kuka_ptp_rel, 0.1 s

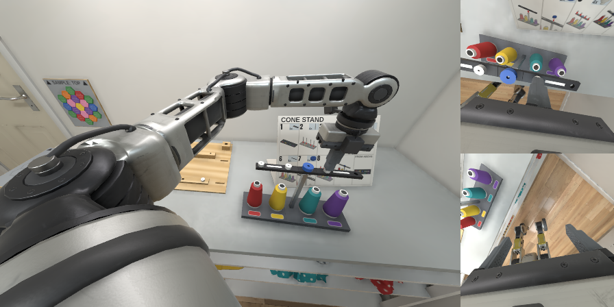R joints 125 42 -98 108 -60 97 -114, 372 -152 365, 0 0 -100, 0 -100 0, 110. L joints 94 27 -88 78 92 -95 93, 519 127 230, 1 0 -100, 66 -75 1, 0. Torso joints 419. Base. Head 49 38. Camera 94 65 525, 51 60 -61, 76 -65 0

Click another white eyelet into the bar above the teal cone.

R: PTP_REL {A1 -0.06, A2 -0.07, A3 -0.03, A4 -0.16, A5 -0.03, A6 0.02, A7 -0.10}
L: PTP_REL {A1 -0.34, A2 -0.08, A3 -0.10, A4 -0.20, A5 -0.22, A6 0.28, A7 -0.13}
